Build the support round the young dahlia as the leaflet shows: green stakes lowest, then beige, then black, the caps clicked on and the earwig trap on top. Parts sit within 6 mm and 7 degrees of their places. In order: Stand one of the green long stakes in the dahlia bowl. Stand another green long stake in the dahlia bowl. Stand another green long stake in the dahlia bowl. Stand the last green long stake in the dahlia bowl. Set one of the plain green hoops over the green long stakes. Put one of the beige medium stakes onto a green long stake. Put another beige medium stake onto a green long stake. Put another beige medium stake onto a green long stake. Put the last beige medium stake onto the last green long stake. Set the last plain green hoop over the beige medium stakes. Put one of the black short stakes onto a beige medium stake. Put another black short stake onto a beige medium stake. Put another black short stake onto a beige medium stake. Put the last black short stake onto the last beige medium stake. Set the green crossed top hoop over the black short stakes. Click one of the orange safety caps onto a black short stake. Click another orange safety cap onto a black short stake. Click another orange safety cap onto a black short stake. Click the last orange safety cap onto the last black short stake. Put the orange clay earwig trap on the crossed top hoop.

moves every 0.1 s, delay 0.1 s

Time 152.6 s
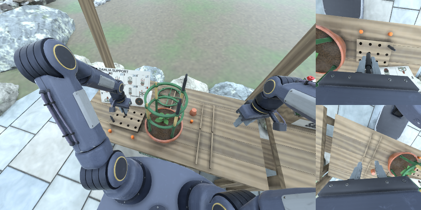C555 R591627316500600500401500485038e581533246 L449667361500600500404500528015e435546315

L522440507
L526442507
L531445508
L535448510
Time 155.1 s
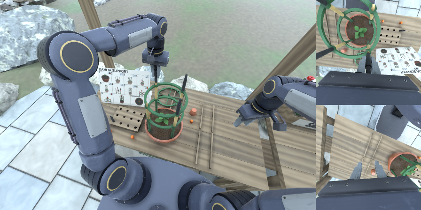C555 R591627316500600501401500485038e580533246 L498610376500600500404500529015e452541313

L499504499
L500504499
L500505499
L499505499
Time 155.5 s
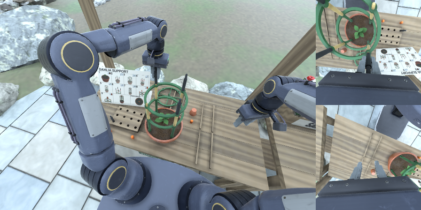C555 R591627316500600501401500485038e580533246 L498613376500600500404500528015e452541313

L499504499
L500504499
L500504499
hold
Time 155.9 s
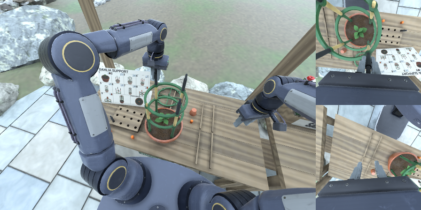C555 R591627316500600501401500485038e580533246 L498615376500600500404500529015e452541314

hold
L499501499500500500521
hold
hold
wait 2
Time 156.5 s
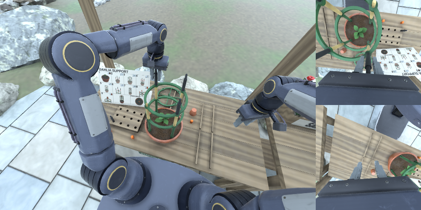C555 R591627316500600501401500485038e580533246 L498615376500600500404500528032e452541314

hold
hold
hold
L500485499
L500469499
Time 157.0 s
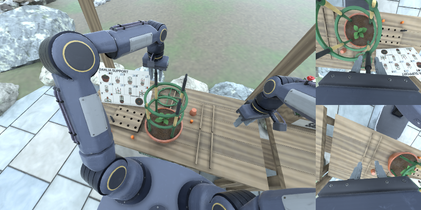C555 R591627316500600501401500485038e580533246 L498615376500600500404500528036e452541314

L500456499
L497450498
L487461497
L475479497
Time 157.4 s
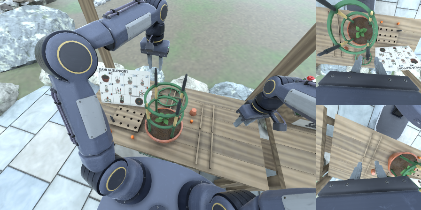C555 R591627316500600501401500485038e580533246 L498598376500600500404500528036e452540311

L459499496
L448514494
L443523493
L443528494
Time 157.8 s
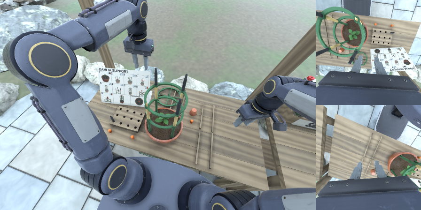C555 R591627316500600501401500485038e580533246 L478597374500600500404500529036e444538305

L445529494
L445529494
L447531494
L448534494
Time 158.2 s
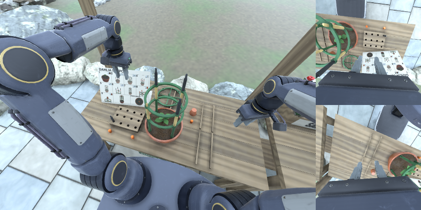C555 R591627316500600501401500485038e580533246 L454611372500600500404500529036e436537298

L452539494
L456543495
L460548496
L465550496
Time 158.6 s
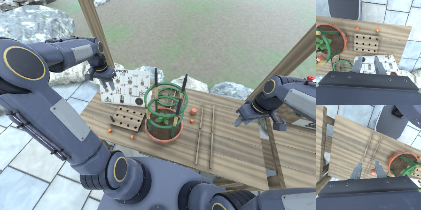C555 R591627316500600501401500485038e581533246 L433629370500600500404500528036e432538298

L470554496
L476556496
L480558497
L484560498
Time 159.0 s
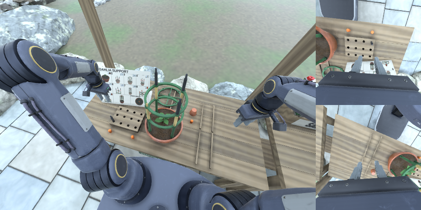C555 R591627316500600501401500485038e581533246 L421654369500600499404500528036e429544308

L489561498
L493558498
L496551499
L499545499
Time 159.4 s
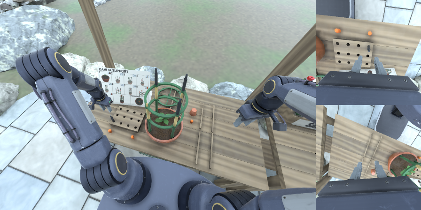C555 R591627316500600501401500485038e581533246 L417677369500600499404500529036e425556322

L500530499
L500517499
L500508499
hold
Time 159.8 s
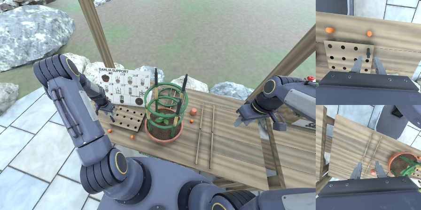C555 R591627316500600501401500485038e581533246 L416693369500600500404500528036e423566330

hold
hold
L501509499
L501520499
L500528499
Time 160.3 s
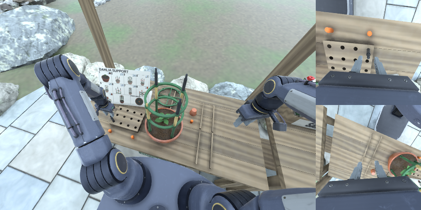C555 R591627316500600501401500485038e581533246 L416694369500600500404500528036e423567331

L500531499
L500526499
L500520499
L500515499
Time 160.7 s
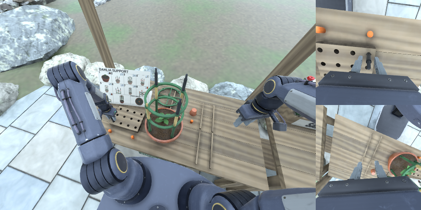C555 R591627316500600501401500485038e581533246 L416708369500600500404500528036e422577337

L500511499
L500505499
hold
hold
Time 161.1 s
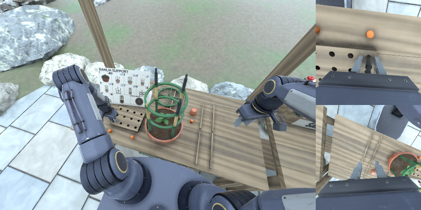C555 R591627316500600501401500485038e581533246 L416713369500600500404500528036e422582339

L501499499500500500464
hold
hold
hold
hold
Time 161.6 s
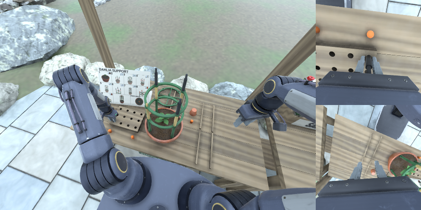C555 R591627316500600501401500485038e581533246 L416713369500600500404500528015e422582339

hold
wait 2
L500486499
L500470499
L501454499
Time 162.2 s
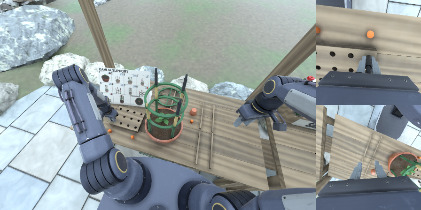C555 R591627316500600500401500485038e581533246 L416711368500600500404500528015e422580338

L504445498
L507440496
L511440495
L516441493
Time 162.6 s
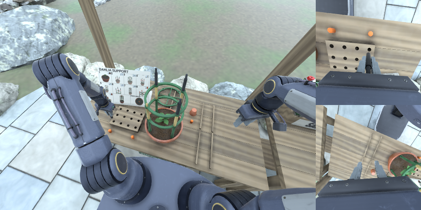C555 R591627316500600500401500485038e581533246 L418688368500600500404500529015e425562328

L520442491
L525444490
L529446488
L531450487
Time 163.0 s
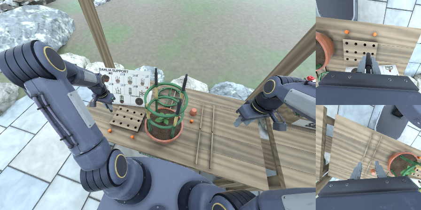C555 R591627316500600500401500485038e581533246 L425665365500600500404500528015e430545312

L535450486
L539453484
L541456483
L541460483
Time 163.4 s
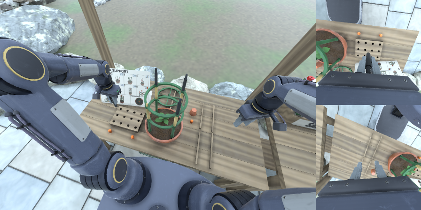C555 R591627316500600500401500485038e581533247 L442641359500600500404500528015e433536295

L544460483
L545461483
L545461482
L546461482
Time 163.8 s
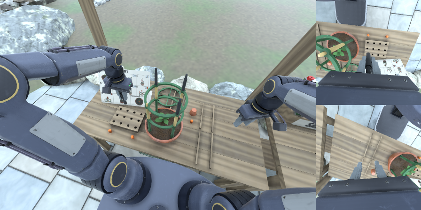C555 R591627316500600500401500485038e580533247 L458625352499600500404499528015e432534285

L545462482
L543464483
L537471485
L525488489
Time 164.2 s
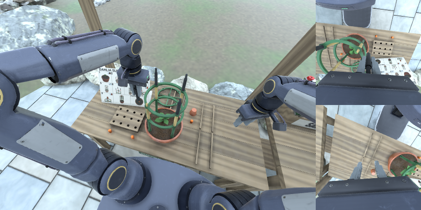C555 R591627316500600501401500485038e580533247 L480606343500600500404500528015e432533283

L515502493
L507510496
L502512498
L500508499
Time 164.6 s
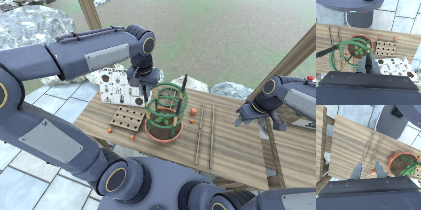C555 R591627316500600501401500485038e580533247 L488605340500600500404500528015e434533285

hold
hold
L499500499
L499502499
L498504500
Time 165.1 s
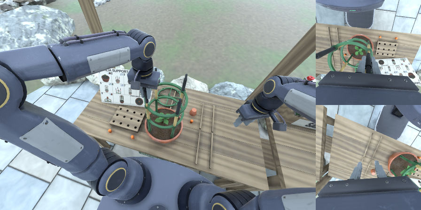C555 R591627316500600501401500485038e580533247 L488608340500600500404500528015e434533285

L498505500
L499505499
L500505498
L500504499
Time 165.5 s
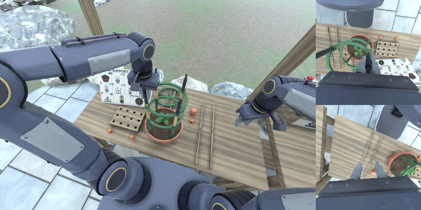C555 R591627316500600501401500485038e580533247 L487610341500600500404500528015e435533285

L500504499
L499505499
L499505499
L500505499
